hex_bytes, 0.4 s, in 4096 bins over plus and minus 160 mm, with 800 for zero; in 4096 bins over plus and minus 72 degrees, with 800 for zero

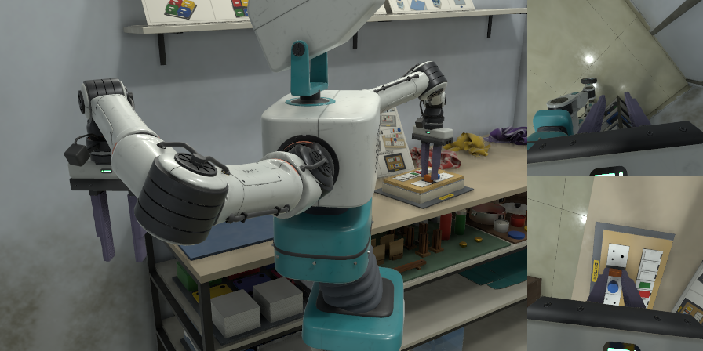R 546 555 1662, 0 100 0, -58 0 81, 29. L -248 379 778, 0 100 0, -99 0 13, 44. Base. Camera 634, -1 31 95, 100 4 0

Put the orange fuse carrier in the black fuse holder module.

8007FE856800800800DA0800800800800800800A73800800800
